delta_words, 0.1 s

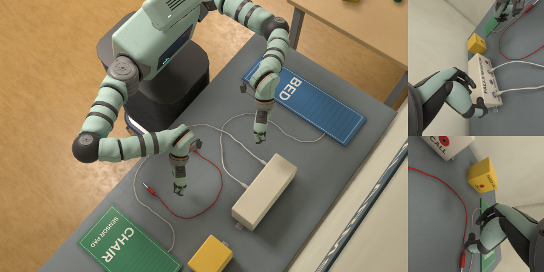R -181 1400 420, -36 93 -7, 18 0 -98, 14, tips 14 21 91, 14 58 91, 6 37 63. L 115 1295 559, 19 98 -4, 23 0 97, 14, tips 14 -21 90, 14 -59 91, 5 -36 62. Base. Camera 2280, -6 92 40, 100 6 0

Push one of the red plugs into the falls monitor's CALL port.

R left 16 down 1 near 1 cw 9 tipleft 1 close 1t500500499i500500500m500500500 L right 0 open 1t500500500i500499500m500500500 B500500500
